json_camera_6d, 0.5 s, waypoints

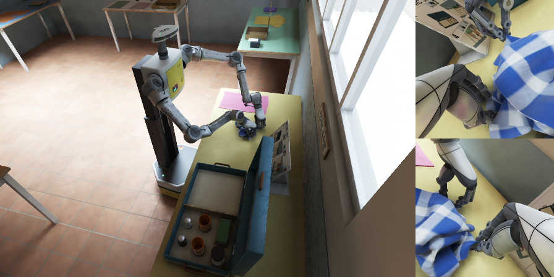R 317 -37 1777, 6 70 71, 99 -10 2, 0, tips 17 42 135, 26 54 136, 6 53 136, -11 52 132. L 405 -100 1906, 6 70 71, -31 -66 68, 25, tips 15 -30 134, 25 -71 135, 6 -71 136, -11 -72 132. Base. Camera 1326, -5 -70 -71
{"right": {"position": [0.317, -0.037, 1.777], "rotation": [-0.090, -0.708, 0.701, 0.994, -0.104, 0.023], "gripper": 0.000, "thumb": [0.017, 0.042, 0.135], "index": [0.026, 0.054, 0.136], "middle": [0.006, 0.053, 0.136], "ring": [-0.011, 0.052, 0.132]}, "left": {"position": [0.405, -0.100, 1.906], "rotation": [-0.949, 0.262, -0.178, -0.311, -0.660, 0.684], "gripper": 0.025, "thumb": [0.015, -0.030, 0.134], "index": [0.025, -0.071, 0.135], "middle": [0.006, -0.071, 0.136], "ring": [-0.011, -0.072, 0.132]}, "base": [0.000, 0.000, 0.000]}

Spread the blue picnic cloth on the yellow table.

{"right": {"position": [0.317, -0.038, 1.777], "rotation": [-0.090, -0.707, 0.701, 0.994, -0.104, 0.023], "gripper": 0.000, "thumb": [0.024, 0.086, 0.110], "index": [0.018, 0.027, 0.122], "middle": [0.005, 0.040, 0.129], "ring": [-0.011, 0.052, 0.132]}, "left": {"position": [0.405, -0.095, 1.911], "rotation": [-0.949, 0.263, -0.177, -0.310, -0.659, 0.685], "gripper": 0.025, "thumb": [0.015, -0.030, 0.134], "index": [0.025, -0.071, 0.135], "middle": [0.006, -0.071, 0.135], "ring": [-0.011, -0.072, 0.131]}, "base": [0.000, 0.000, 0.000]}
